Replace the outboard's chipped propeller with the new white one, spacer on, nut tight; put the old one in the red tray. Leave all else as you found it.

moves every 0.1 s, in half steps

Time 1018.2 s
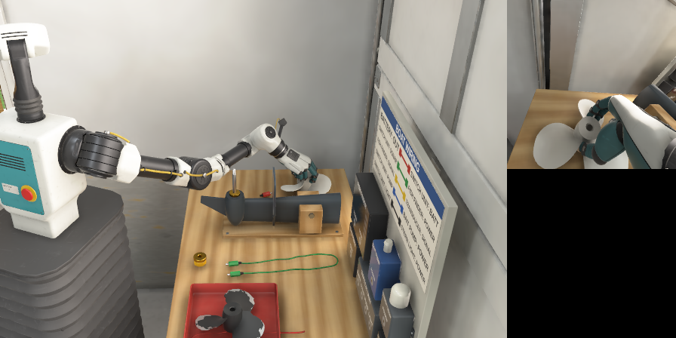C532 R543752639523594525587491452043t515518624i524575625m505575625r490540561l479540555e451711583

hold
Rr500501497l500500498
hold
Rl500501498
R498486498r499501499
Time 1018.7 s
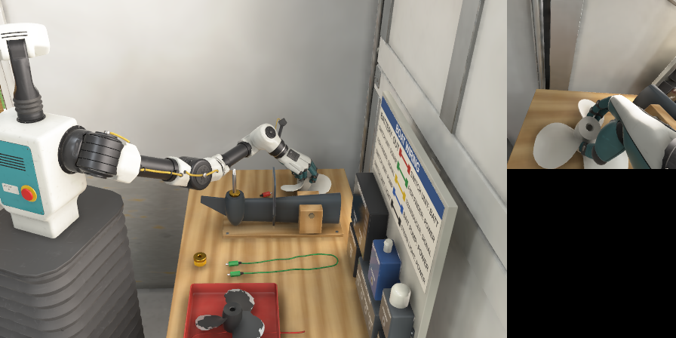C532 R543752639523594525587491452043t515518624i524575625m505575625r491541557l479541552e451711583

R496460498500498500500
R488430502502494500500
R472408506502484500500r500502499
R452404510500476500500
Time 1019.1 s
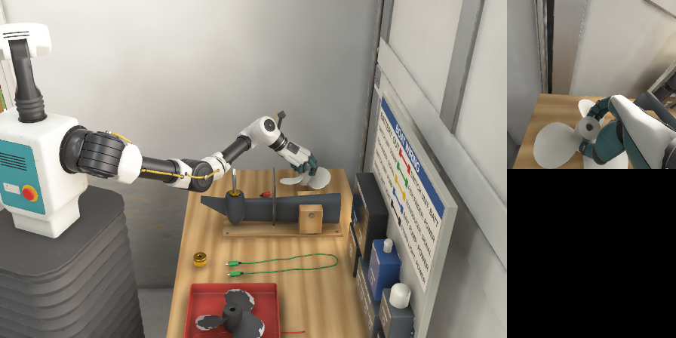C532 R542743640522594527589492456042t515518624i524575625m505575625r490542556l478542551e452713581

R438406516500468500500
R428412520500464500500
R426414522500462500500
R424414524500464500500
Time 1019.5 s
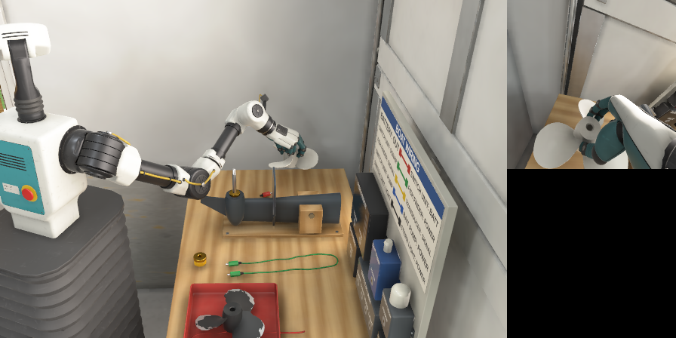C532 R529727644515594531597492477042t515518624i524575625m505575625r490543556l478542551e450718579

R424412524500464500500
R424414524500466500500
R426414522500468500500
R426414524502468500500
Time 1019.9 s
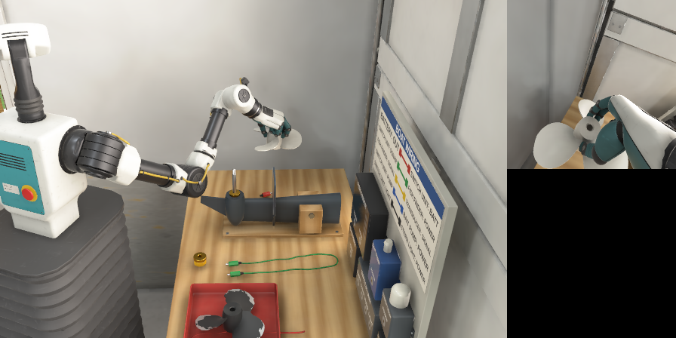C532 R516713648509594533600492497042t515518624i524575625m505575625r490543556l478542551e447717582

R426412524502466500500
R426416522500468500500
R428416522500468500500
R434426520500472500500
